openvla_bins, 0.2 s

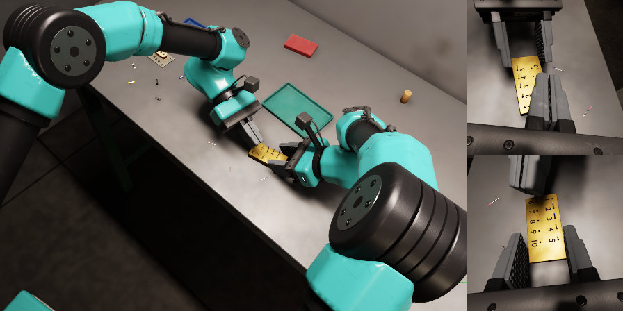R 104 7 932, -70 -7 71, 53 -71 46, 40. L 46 -33 927, 55 84 -2, -79 51 -35, 1. Camera 819, 1 -53 -85

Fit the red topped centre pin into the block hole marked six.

128 128 128 128 128 128 81 128 128 127 129 128 128 8
